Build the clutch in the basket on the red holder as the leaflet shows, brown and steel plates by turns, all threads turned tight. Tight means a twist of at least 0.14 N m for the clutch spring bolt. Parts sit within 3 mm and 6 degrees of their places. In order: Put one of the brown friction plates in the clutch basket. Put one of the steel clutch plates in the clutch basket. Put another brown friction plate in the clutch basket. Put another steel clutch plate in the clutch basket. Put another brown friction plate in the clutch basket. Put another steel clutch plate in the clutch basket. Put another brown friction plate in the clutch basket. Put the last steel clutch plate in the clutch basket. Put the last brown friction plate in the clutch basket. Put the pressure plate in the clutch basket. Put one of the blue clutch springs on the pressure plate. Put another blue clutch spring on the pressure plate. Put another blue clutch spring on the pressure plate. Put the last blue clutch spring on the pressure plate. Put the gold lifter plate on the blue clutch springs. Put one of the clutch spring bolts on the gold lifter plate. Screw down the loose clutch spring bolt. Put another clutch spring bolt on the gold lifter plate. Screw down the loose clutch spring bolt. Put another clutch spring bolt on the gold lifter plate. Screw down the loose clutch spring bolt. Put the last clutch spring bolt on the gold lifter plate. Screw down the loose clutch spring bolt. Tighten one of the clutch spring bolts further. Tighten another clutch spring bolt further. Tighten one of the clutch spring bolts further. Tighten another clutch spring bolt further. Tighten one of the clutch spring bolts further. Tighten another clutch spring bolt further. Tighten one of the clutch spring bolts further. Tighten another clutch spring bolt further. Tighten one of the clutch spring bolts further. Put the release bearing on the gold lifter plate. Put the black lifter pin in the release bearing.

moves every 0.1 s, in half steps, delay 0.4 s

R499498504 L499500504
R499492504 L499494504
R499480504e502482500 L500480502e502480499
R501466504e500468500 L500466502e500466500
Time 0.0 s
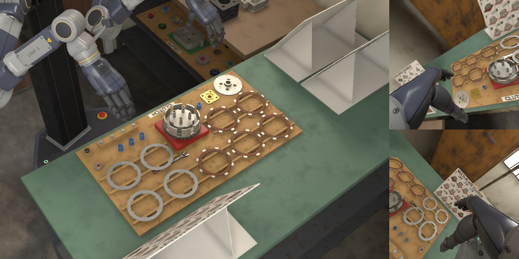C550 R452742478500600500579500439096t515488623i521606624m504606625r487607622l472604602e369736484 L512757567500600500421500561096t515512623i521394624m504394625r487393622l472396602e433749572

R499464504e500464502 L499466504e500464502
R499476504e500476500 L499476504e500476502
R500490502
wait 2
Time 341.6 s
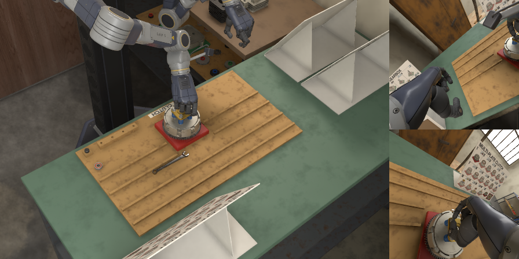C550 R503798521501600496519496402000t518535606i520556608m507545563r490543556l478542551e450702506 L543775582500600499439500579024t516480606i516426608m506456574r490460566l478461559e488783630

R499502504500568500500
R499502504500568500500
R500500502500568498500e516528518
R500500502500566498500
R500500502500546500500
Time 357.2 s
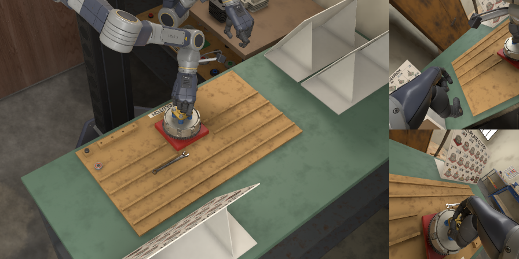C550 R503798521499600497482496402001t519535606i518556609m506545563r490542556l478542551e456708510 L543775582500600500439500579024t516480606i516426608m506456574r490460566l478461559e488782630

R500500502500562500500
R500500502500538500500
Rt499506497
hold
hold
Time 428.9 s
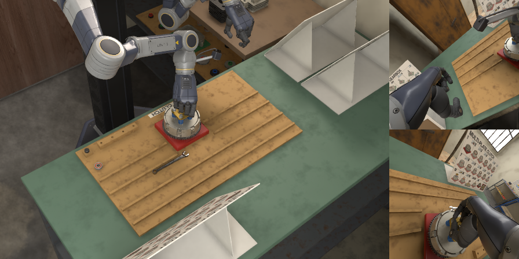C550 R504799521500600496505496400000t515535606i519556608m507544568r490541561l479540555e444726504 L543775582500600499439500579024t516480606i516426608m506456574r490460566l478461559e488782630

R498506501500534500500t504515493i503485490m500501499l501500499
R498506501500534502500
R498506501500530502500t505516492i503484489m500500499r500501499
R498506501500518500500
Rt506517491i503483488m500500499
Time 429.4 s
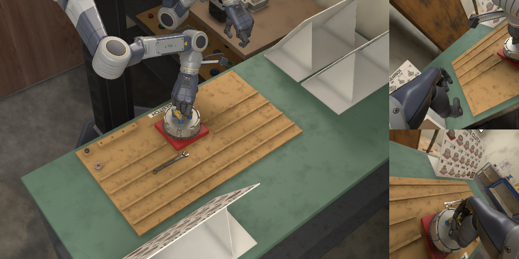C550 R503799521500600496475496403000t516535606i519556608m507544567r490541559l478541554e448729508 L543775582500600499439500579024t516480606i516426608m506456574r490460566l478461559e488782630

R498506500502502500500
Rt506518490i504482487r499500499l500501499
R500506500500502500500
R500506500500514500500t506519490i504481487m500500499e509500506
R500506500500526500500
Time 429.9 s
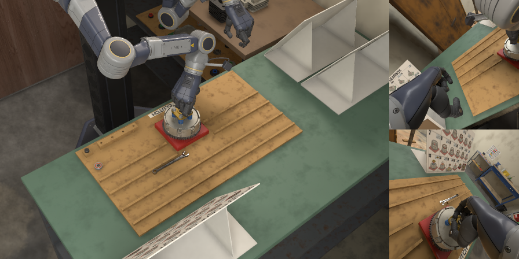C550 R503799521499600496459496409000t516535606i519556608m507544566r490542559l479541553e450732511 L543775582500600499439500579024t516480606i516426608m506456574r490460566l478461559e488782630

R502506500500532500500t507521489i505481486m500500499r500501499l500500499
R502506500500532500500
R500506500500532500500t507521488i505480485m500500499
R500506500500532500500
R500506500500534500500t508522487i505479484r500500499
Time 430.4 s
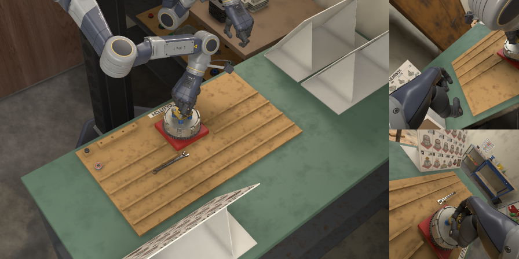C550 R503799521498600497447496415000t515535606i519555608m507544565r490542558l478542553e452732512 L543775582500600499439500579024t516480606i516426608m506456574r490460566l478461559e488782630

R500506500502532500500
R500506502502520499500
Rt509523486i505479482m500501499l500500499
hold
R500506502500502500500
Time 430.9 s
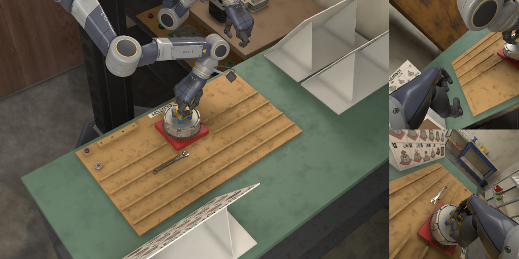C550 R503799521497600497424496435000t514535606i519555608m507544564r490543556l478541552e455735516 L543775582500600499439500579024t516480606i516426608m506456574r490460566l478461559e488782630

Rt508518490i503483487
Rt503506497i501493496
R500504500t500499500i500501500e500492498
R500496500500500500500t500498500i500502500e503488497
R496488501500494500500t500496502i500504500e498488491
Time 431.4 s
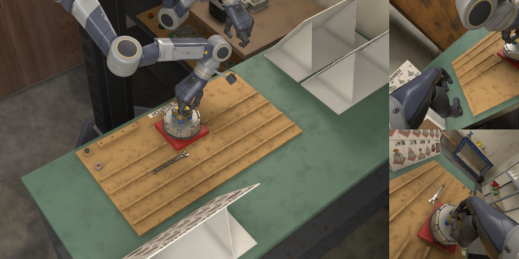C550 R503799521497600498421496439000t514536606i519556608m507545563r490543556l478541551e455736517 L543775582500600499439500579024t516480606i516426608m506456574r490460566l478461559e488782630

R481484502500460500500t500496500i500504500e476484472
R467484502500422498500t501499500i499505500m500499504r500500503l501498502e452478451
R458492504500404500500t503500500i499503500m500499506r500499504l501498505e439472444
R458498504500400500500m500500506r500497504e435464445
R462498505500400500500m499500506r500498505e429454446
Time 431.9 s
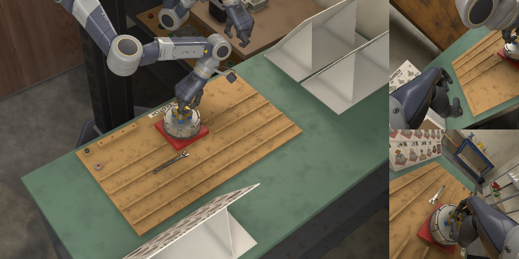C550 R503798521497600498425496434005t514533606i519559608m507545563r490543556l478541551e455734516 L543775582500600500439500579024t516480606i516426608m506456574r490460566l478461559e488783630

R464500506500408500500t501500500m499499505r500499505l500500502e431450455
R476506505500444500500m500499504r500500504
R491510504l500500502
R500512502r500500502
R500510502l501500502
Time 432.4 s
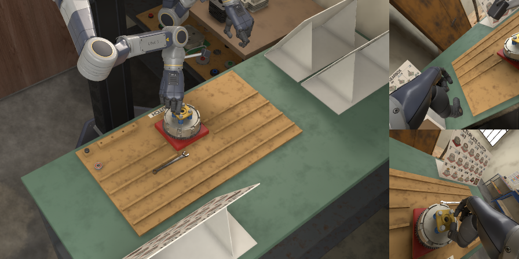C550 R494796522500600496498496400007t517532606i518562608m506544570r490540561l478539555e439725501 L543775582500600499439500579024t516480606i516426608m506456574r490460566l478461559e488782630

R500506502500500500500
hold
Rl500500501
hold
Rt500504500i500495500
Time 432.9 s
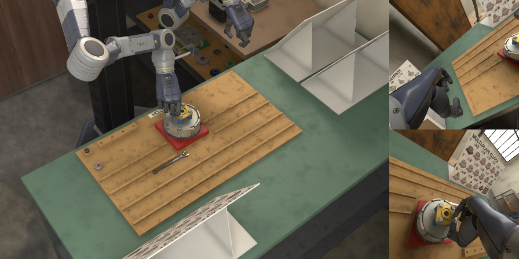C550 R491799522501600496523496403006t517532606i518562608m506543574r490540566l478539559e433722498 L543775582500600500439500579024t516480606i516426608m506456574r490460566l478461559e488782630

Rt500505500
R498498500i500495500
R498498500500502500500t500498500i500494500
R498500500i501494500
Rt501503497i501496497r500500499
R498504501t502514493i503490492m500500498r500500497l501500498
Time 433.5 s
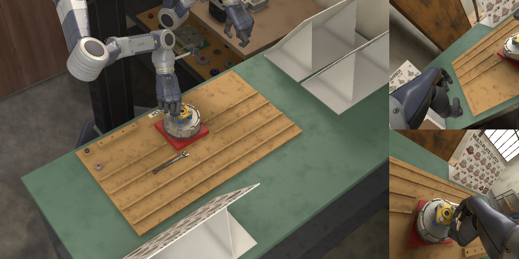C550 R491799522501600496523496403002t517534607i518559608m506543574r490540566l478539560e434722498 L543775582500600500439500579024t516480606i516426608m506456574r490460566l478461559e488782630

R497504503500502500500t503522487i504484486m500500497
R498504501500504500500t503523486i505481486m500500497r500500497l501500497
R498504501500514500500t503523485i505479485m500500497r500500497
R498504501500526500500m500500497r500500497l501500498
R498504501500532502500m500500497r500500497l500500498e521518513
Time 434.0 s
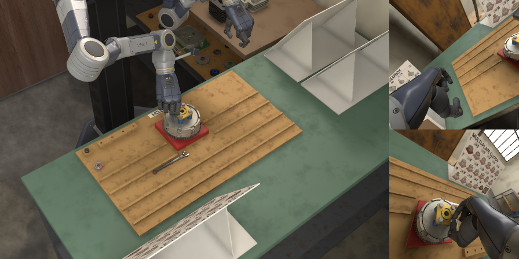C550 R491799522501600497522497403001t518534606i519555608m507543574r490540566l478539560e433722498 L543775582500600500439500579024t516480606i516426608m506456574r490460566l478461559e488782630

R498504501500532502500t504523485i505479484m500500497r500500497l500500498
R498506501500532500500
R496506501500532500500m500500497r500501497l500501498
R496506501500532500500
R496506501500530500500e514514512
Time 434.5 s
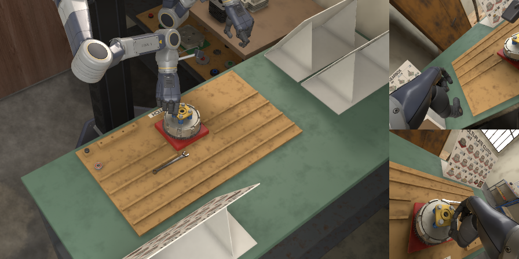C550 R491799522500600496505496400000t516535606i519555608m507544568r490540561l479539555e436725500 L543775582500600500439500579024t516480606i516426608m506456574r490460566l478461559e488782630

R496506501500518500500m500501498r500501499l500501498
hold
R498506501502502500500
Rt506523485r499502499l500501500
R496506501500504500500
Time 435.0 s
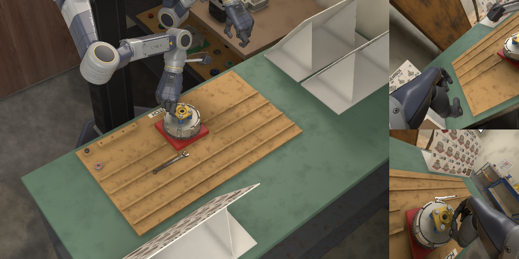C550 R491799522499600496476496403000t516535606i519555608m507544565r490540557l478540553e440730504 L543775582500600499439500579024t516480606i516426608m506456574r490460566l478461559e488782630

R495506503500514500500
R495506503500526500500
R495506503500532500500
R495506503500532500500
R495506503502532500500e512510511
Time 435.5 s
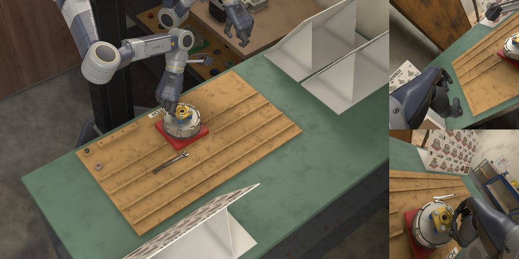C550 R491799522499600496473496404000t516535606i519555608m507545563r490543556l478542551e441731504 L543775582500600499439500579024t516480606i516426608m506456574r490460566l478461559e488782630

R495506505502532500500e515498508
R495506505500532500500e519492509
R495506505500530500500e517490506
R495506503500520500500
hold
